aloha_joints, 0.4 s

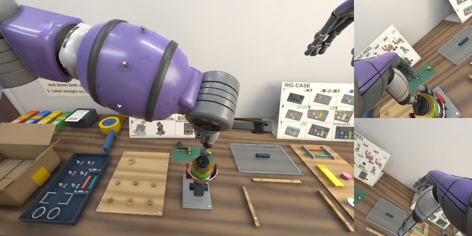R joints 138 58 -65 87 -100 100 -153, 531 -324 458, 0 0 -100, 100 0 0, 96, tips 15 -12 123, 21 106 124, 4 106 125, -13 107 122. L joints 143 14 -107 114 71 -73 99, 462 -64 224, 0 1 -100, -99 12 0, 34, tips 7 -23 123, 23 -72 125, 7 -72 125, -10 -40 66. Torso joints 415. Base. Head 3 34. Camera 181 5 514, 82 4 -57, 5 -100 0
[2.499, 0.236, -1.869, 1.998, 1.234, -1.279, 1.731, 0.35, 0.007, -0.023, 0.123, 0.023, -0.072, 0.125, 0.007, -0.072, 0.125, -0.010, -0.040, 0.066, 2.403, 1.007, -1.127, 1.524, -1.739, 1.753, -2.674, 1.00, 0.015, -0.012, 0.123, 0.021, 0.106, 0.124, 0.004, 0.106, 0.125, -0.013, 0.107, 0.122, 0.415, 0.000, 0.000, 0.000, 0.050, 0.600]

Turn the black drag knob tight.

[2.515, 0.205, -1.849, 2.073, 1.255, -1.378, 1.902, 0.34, 0.018, -0.023, 0.124, 0.023, -0.072, 0.125, 0.006, -0.071, 0.125, -0.010, -0.040, 0.065, 2.403, 1.006, -1.127, 1.525, -1.739, 1.753, -2.673, 1.00, 0.015, -0.012, 0.123, 0.021, 0.106, 0.124, 0.004, 0.106, 0.125, -0.013, 0.107, 0.122, 0.415, 0.000, 0.000, 0.000, 0.051, 0.602]
